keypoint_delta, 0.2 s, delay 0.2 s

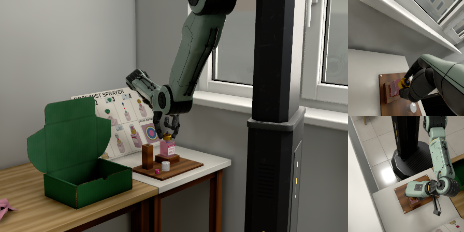R -25 543 2027, 0 100 1, 99 0 13, 19, tips 18 31 149, 20 84 150, 8 54 76, -14 52 67. Camera 669, 0 22 97, 100 -1 0

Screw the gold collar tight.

R501500501502501478496501518t501497499i500502500m500499500r500500500
